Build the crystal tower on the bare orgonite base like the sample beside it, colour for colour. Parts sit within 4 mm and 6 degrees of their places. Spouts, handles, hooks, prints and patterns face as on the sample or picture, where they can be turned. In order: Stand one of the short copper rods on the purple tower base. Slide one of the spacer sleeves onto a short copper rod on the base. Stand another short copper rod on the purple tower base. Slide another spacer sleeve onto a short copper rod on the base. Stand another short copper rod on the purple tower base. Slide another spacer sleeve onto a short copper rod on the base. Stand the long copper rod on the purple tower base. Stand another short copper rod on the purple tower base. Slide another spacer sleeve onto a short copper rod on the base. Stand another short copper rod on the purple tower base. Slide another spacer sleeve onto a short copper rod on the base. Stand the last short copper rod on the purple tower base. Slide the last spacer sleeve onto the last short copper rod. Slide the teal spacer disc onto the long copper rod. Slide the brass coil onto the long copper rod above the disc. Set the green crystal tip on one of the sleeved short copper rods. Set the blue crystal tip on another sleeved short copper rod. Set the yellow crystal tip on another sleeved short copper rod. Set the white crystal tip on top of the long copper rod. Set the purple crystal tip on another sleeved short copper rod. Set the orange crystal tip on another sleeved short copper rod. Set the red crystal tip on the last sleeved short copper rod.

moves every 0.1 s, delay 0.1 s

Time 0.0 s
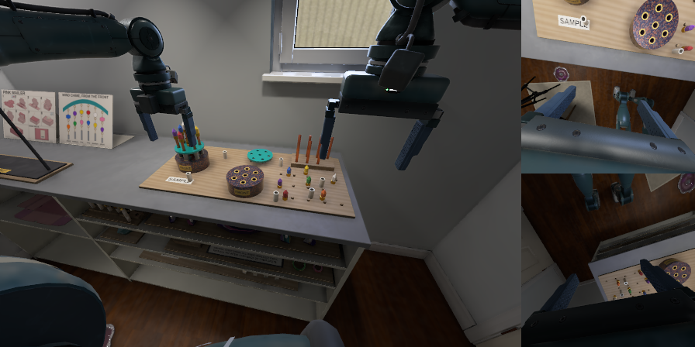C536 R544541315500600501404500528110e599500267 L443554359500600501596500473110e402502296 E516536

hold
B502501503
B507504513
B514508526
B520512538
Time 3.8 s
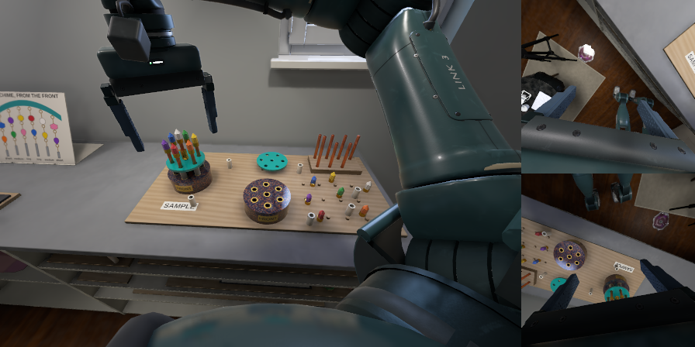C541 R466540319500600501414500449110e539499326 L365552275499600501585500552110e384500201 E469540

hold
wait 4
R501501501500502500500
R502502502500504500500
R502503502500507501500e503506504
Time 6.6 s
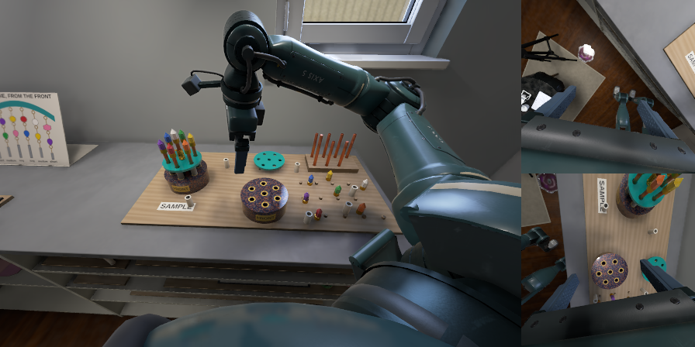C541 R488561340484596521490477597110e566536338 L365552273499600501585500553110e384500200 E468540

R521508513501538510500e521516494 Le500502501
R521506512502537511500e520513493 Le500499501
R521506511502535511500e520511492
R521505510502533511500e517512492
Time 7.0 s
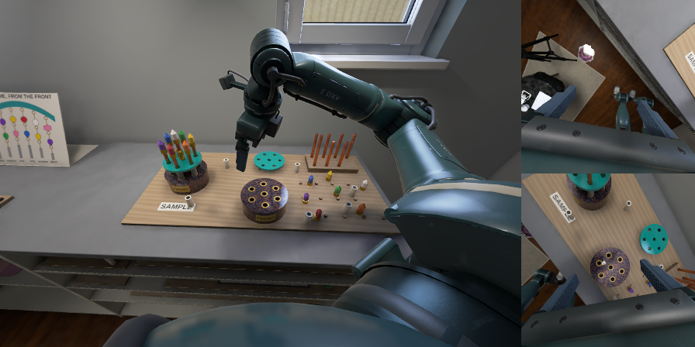C541 R497564346483593532546479586110e574543336 L365552273499600501585500553110e384500200 E468540

R520503510502530510500e516509492
R518503508502528510500e515507492
R517502507503525509500e513506493
R515502506503522508500e511505494
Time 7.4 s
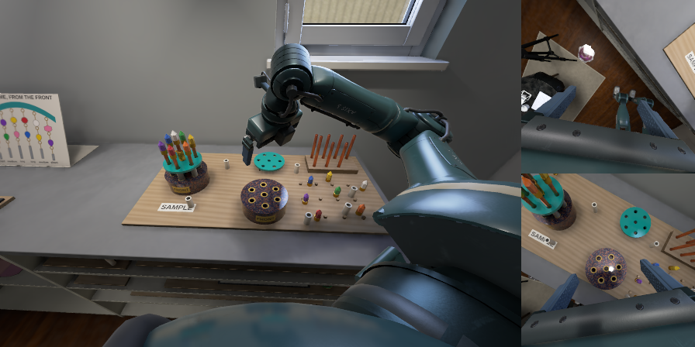C541 R505566350485590542581487557110e582548332 L365553273499600501585500553110e384500200 E468540

R514500505502519508500e509505494
R512499504502517507500e508503495
R510500503502514505500e508501496
R507500502502510504500e504502497
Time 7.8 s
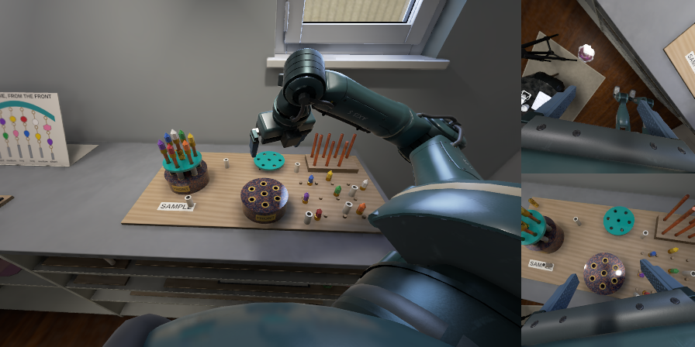C541 R511566352488586549595496530110e586549330 L365552273499600501585500553110e384500200 E468540

R505501501501506503500e504502497
R503500501500504502500
hold
R500500500500500500500
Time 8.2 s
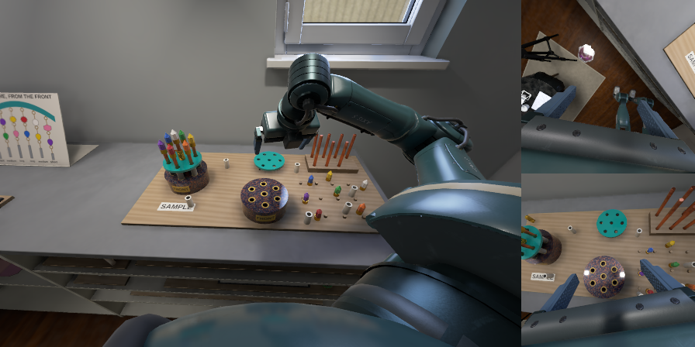C541 R514566352490585552598500519110e588549328 L365552273499600501585500553110e384500200 E468540

hold
hold
R506501507
R513503515500499500500
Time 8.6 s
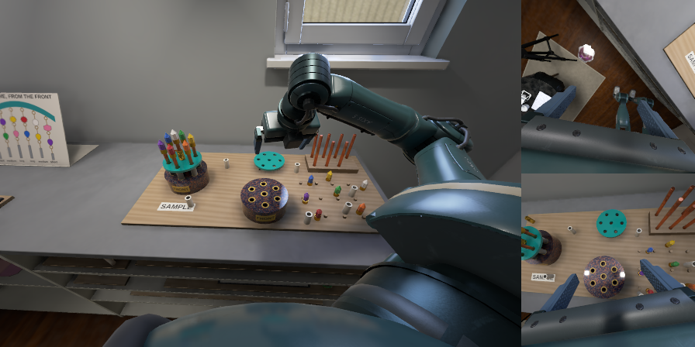C541 R514566353490585552598500519110e588549328 L365552273499600501585500553110e384500200 E468540

R522505524500498500500
R528506531500497500460
R533507536500497500460
R535507538501497500460
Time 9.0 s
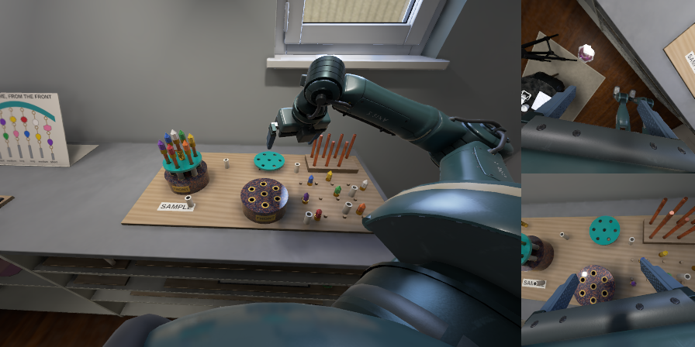C541 R526568366488585551597500523101e600547319 L365552273499600501585500553110e384500200 E468540

R536507539501497500460
R536508539501497500460
R536508539500497500460
R536508539500497500460
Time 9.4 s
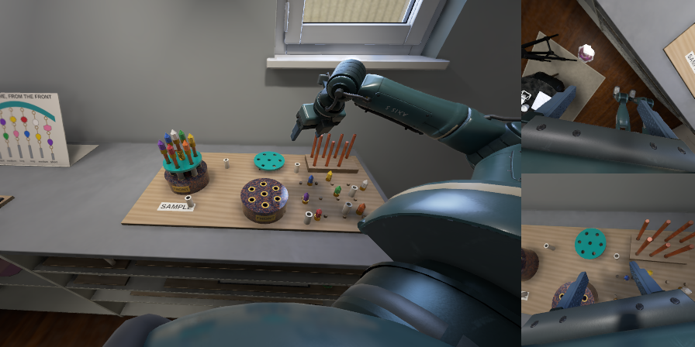C541 R539571380486585551596500527070e606544313 L365552273499600501585500553110e384500200 E468540

R536507539501497500466
R535508539501497500500
R535508539500497500500
R535508539500497499500
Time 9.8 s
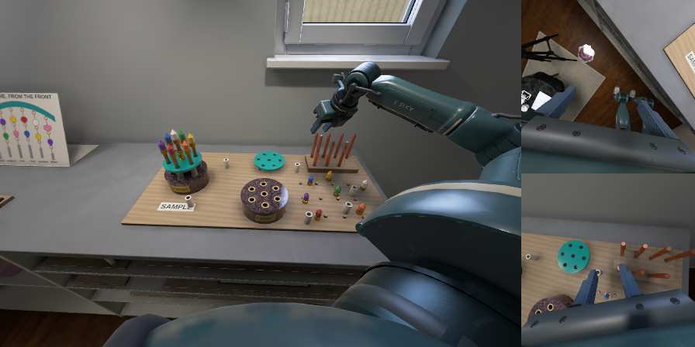C541 R554574396483585550595500531034e608543311 L365552273499600501585500553110e384500200 E468540

R533508537501497499500
R530509534501497500500
R521512524
R512514513
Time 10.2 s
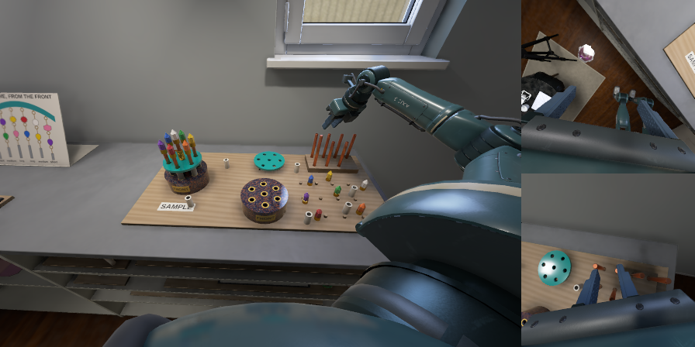C541 R568578411481585550594500535031e604546315 L365552273499600501585500553110e384500200 E468540

R504510504
hold
hold
R500500500
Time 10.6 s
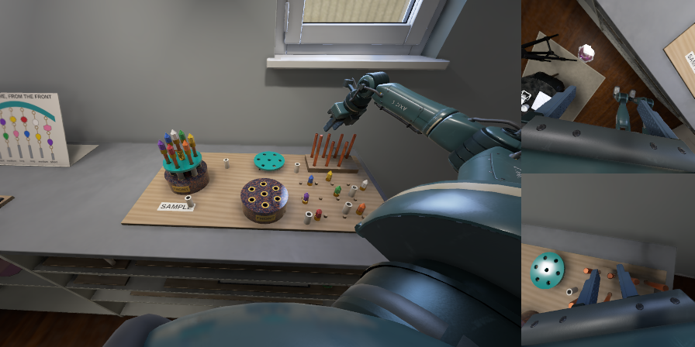C541 R569581413481585550593500536031e603547316 L365552273499600501585500553110e384500200 E468540

R500501500
R500508500
R499516500500499500500
R499522500
R500524500
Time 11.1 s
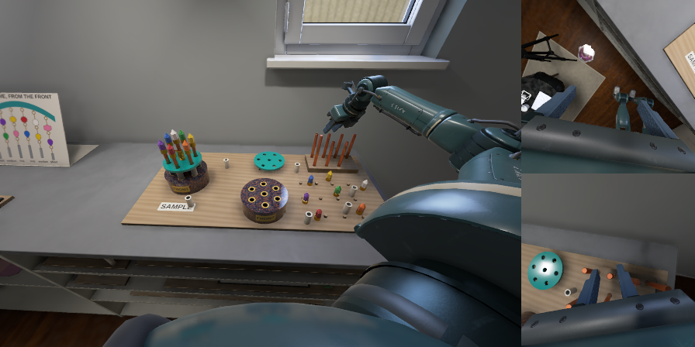C541 R569585413481585550593500536031e604548316 L365552273499600501585500553110e384500200 E468540

R501524500
R500520500
R500511500
R500504500
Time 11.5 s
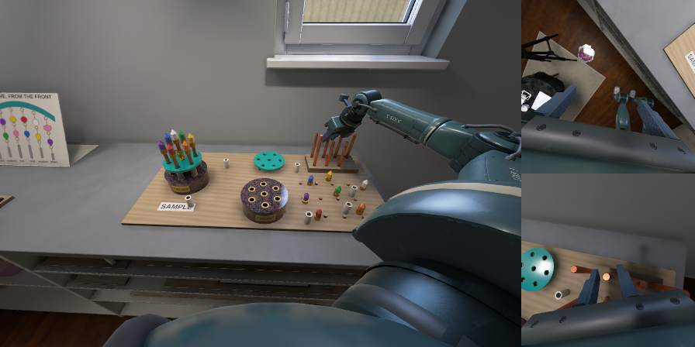C541 R569594413481585550593500536031e604549315 L365552273499600501585500553110e384500200 E468540

R500500500
R499500500500500500469
hold
R500500500
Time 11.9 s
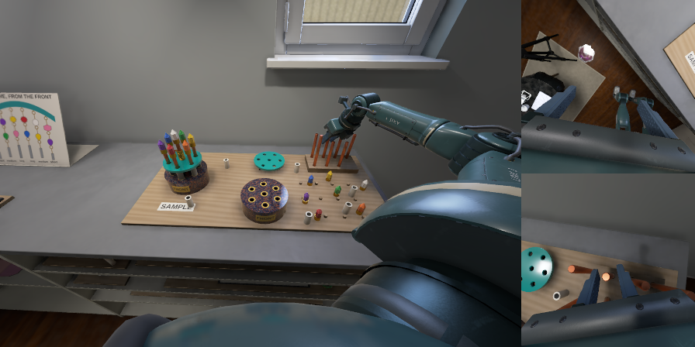C541 R569595413481585550593500536028e604549315 L365552273499600501585500553110e384500200 E468540

hold
hold
hold
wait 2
R500490500
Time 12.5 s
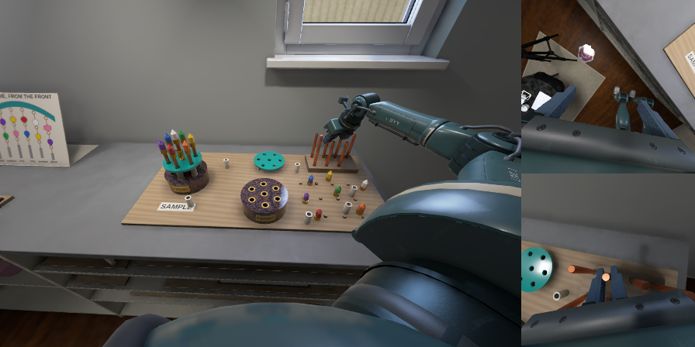C541 R569595413481585550593500536011e604549315 L365552273499600501585500553110e384500200 E468540

R500479500
R500463500
R499453500
R499446501e494492508
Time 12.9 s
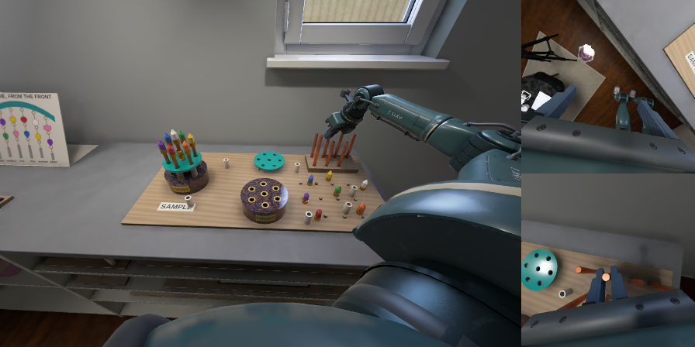C541 R569587413481585550593500536011e604548315 L365552273499600501585500553110e384500200 E468540

R499444501
R496444501
R488450500500499500500
R471467499500497499500
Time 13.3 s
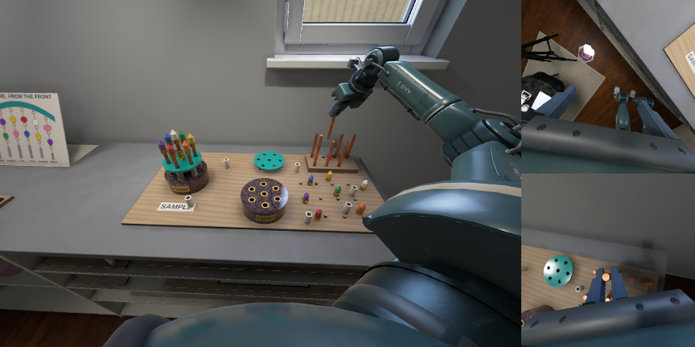C541 R568562413481585549593500536011e598545322 L365552273499600501585500553110e384500200 E468540

R455486496500496499500
R449501486500495500500
R453509475501495501500
R458513466500494501500
